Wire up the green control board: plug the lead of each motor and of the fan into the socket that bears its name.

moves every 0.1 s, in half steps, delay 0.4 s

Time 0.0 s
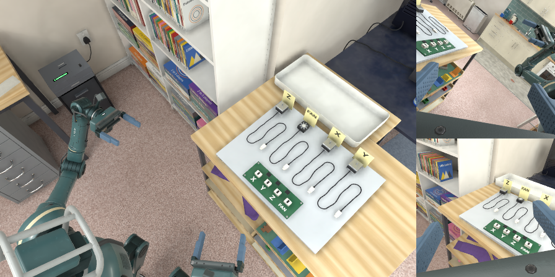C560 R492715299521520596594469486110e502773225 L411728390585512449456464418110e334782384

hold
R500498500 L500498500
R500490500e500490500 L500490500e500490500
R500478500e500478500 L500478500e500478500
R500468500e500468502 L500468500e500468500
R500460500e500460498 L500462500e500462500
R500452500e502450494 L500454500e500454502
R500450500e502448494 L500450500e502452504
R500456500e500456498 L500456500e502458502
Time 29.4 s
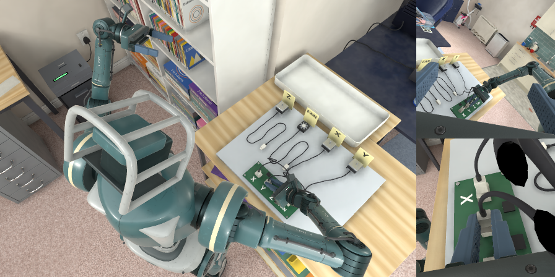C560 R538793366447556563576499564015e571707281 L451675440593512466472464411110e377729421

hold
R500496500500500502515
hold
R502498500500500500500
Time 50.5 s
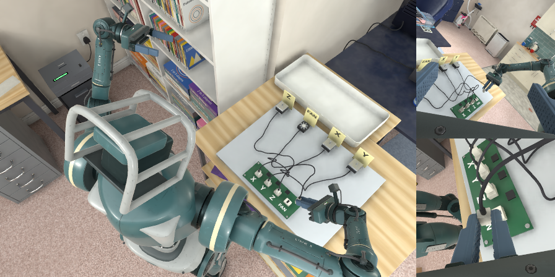C560 R560780341443563553579527555015e566691268 L452675441593512466472464411110e377729421

R498510502509496491500
hold
R500498500500500500500
hold
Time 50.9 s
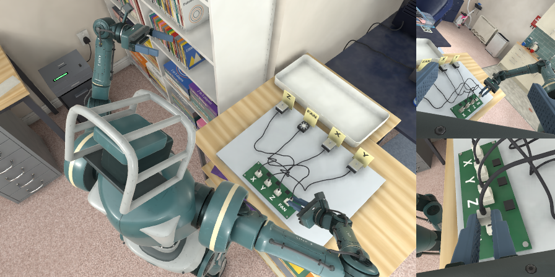C560 R557787344447559561578505563015e567694270 L452675441593512466472464411110e377729421

R500502500
R498508504
R496510506502500502500
R496510504
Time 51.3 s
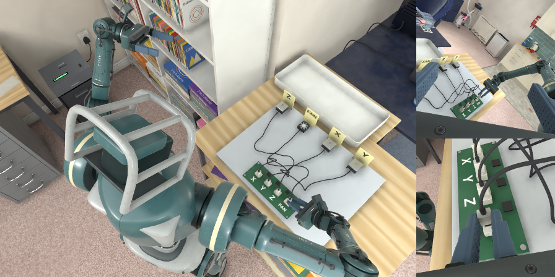C560 R556788344448558563577500564015e567695270 L452675441593512466472464411110e377729421

R498508500
R500510498
R500514500
R500516500
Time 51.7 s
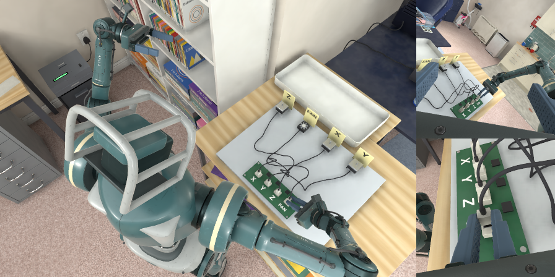C560 R556790345448557563577500564015e568696271 L452675441593512466472464411110e377729421

R500518500
R500522500498500498500
R498522500
hold
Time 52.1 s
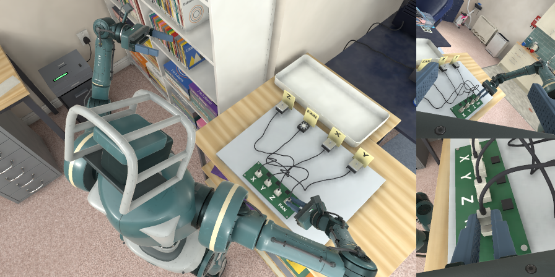C560 R556792345448557563577499564015e568698272 L452675441593512466472464411110e377729421

R500520500
hold
hold
R500508500498500500500
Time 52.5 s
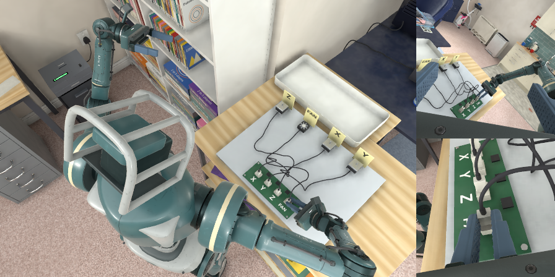C560 R556793345448556564577499564015e569699273 L451675440593512466472464411110e377729421

R500498500500500500500
R500496500500500500500
hold
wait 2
R500496500502500502525
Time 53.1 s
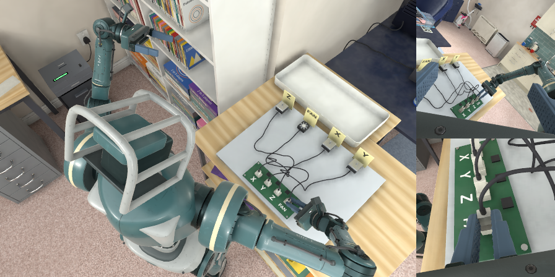C560 R556793345447556564577499564015e569699273 L452676441593512466472464411110e377729421

hold
R502498498500500500500
hold
R500502500
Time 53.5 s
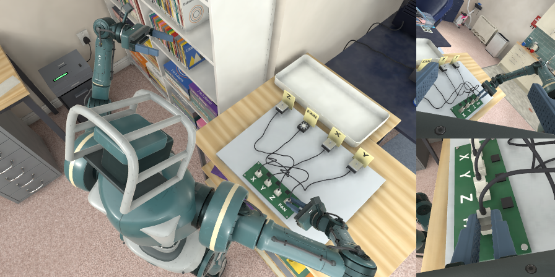C560 R556793345447556564577499564015e569699273 L452675441593512466472464411110e377729421

hold
R502498498
R511486487
R520468472500502500500
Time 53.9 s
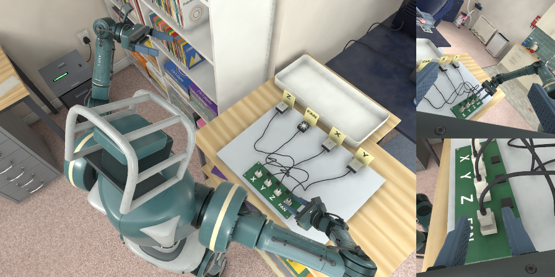C560 R556792345447555564577499564040e569699273 L452675441593512466472464411110e377729421

R525440462500506500500e476452456
R525416456502512502500e463438443
R517404459502516502500e456426445
R507402465502518502500
R500406474502520504500
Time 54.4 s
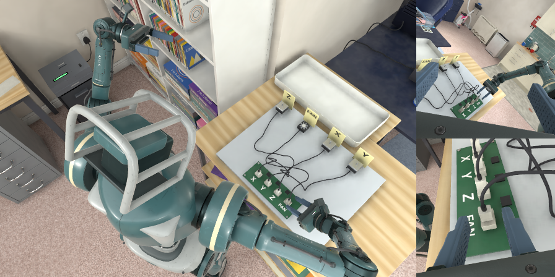C560 R558789342447555565577499564040e568696271 L452675441593512466472464411110e377729421

R496414480504520504500
R497434486504516504500
R497454492502512502500
R498476498502508502500
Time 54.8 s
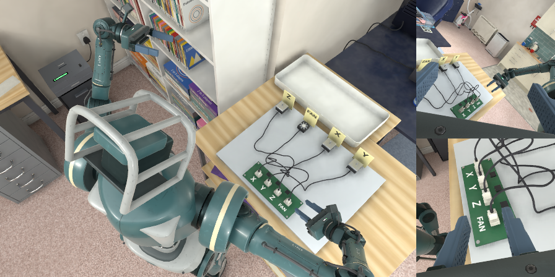C560 R562769333455554571584499554040e558680258 L452675441593512466472464411110e377729421

hold
hold
hold
hold
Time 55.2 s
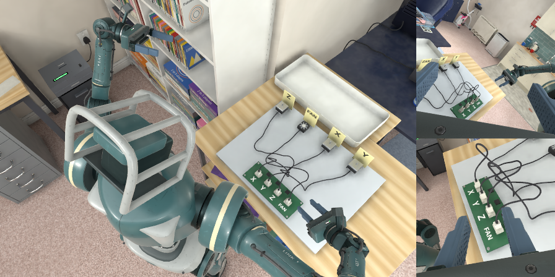C560 R561754329463552577590499543040e547669252 L452675441593512466472464411110e377729421

hold
hold
hold
hold
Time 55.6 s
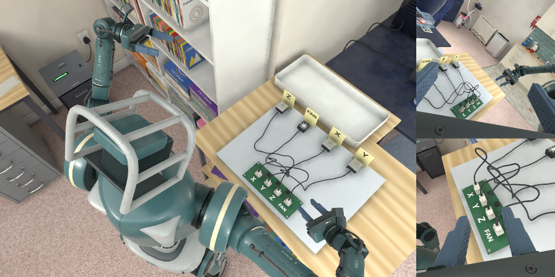C560 R561753329464551578591500542040e546668251 L452675441593512466472464411110e377729421

hold
hold
hold
hold
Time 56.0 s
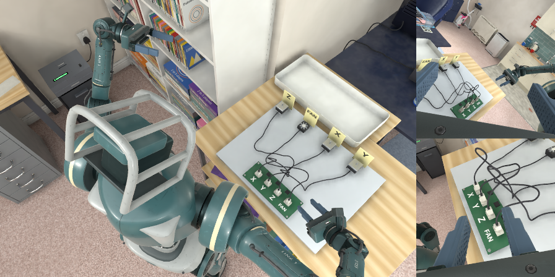C560 R561753329464551578591500542040e546669251 L452675441593512466472464411110e377729421

hold
hold
hold
hold
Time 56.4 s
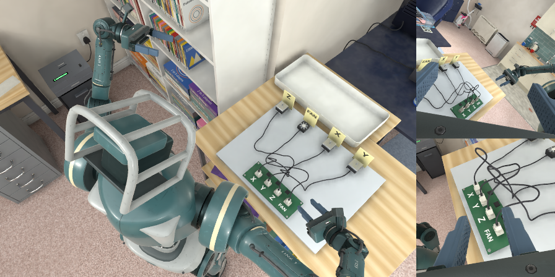C560 R561753329464551578591500542040e546669251 L452675441593512466472464411110e377729421

done
